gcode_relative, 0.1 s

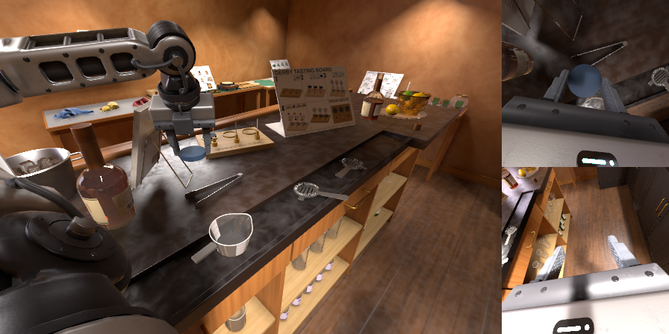R 530 -232 247, 84 12 -53, 14 -99 0, 76. L 304 485 173, 19 29 -94, 83 -55 0, 56. Base. Head 48 30. Camera 100 67 382, 58 64 -50, 74 -67 0

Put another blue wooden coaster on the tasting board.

T2 G91 G1 X0.0 Y0.0 Z0.0 A0.0 B0.0 C0.0 S54.0
M100 (base) 31.0 0.0 0.0
